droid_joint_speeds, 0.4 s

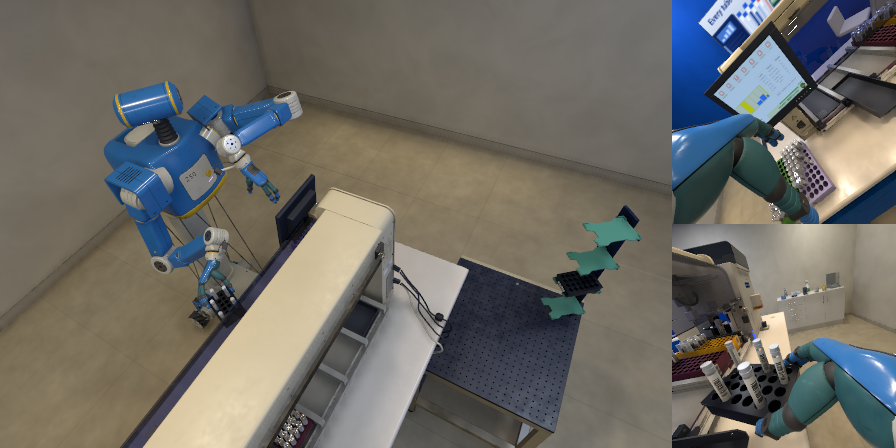R joints -1 12 -13 132 129 107 -58, 458 -353 437, 72 -32 -61, -40 -91 -1, 81, tips 15 1 125, 23 98 125, 6 96 125. L joints 94 48 -63 130 -109 100 -82, 442 9 616, 0 0 -100, -100 0 0, 96, tips 15 12 123, 21 -106 124, 4 -106 125. Torso joints 754. Base. Camera 1296 -769 1693, -37 54 -76, 88 47 -9

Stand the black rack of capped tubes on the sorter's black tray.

[-0.07, 0.12, -0.15, -0.13, 0.29, -0.49, -0.01, 0.31, 0.000, 0.000, 0.000, 0.000, 0.000, 0.000, 0.000, 0.000, 0.000, 0.00, -0.01, 0.00, -0.01, 0.00, 0.00, 0.00, 0.00, 0.000, 0.000, 0.000, 0.000, 0.000, 0.000, 0.000, 0.000, 0.000, 0.000, 0.000, 0.000, 0.000]
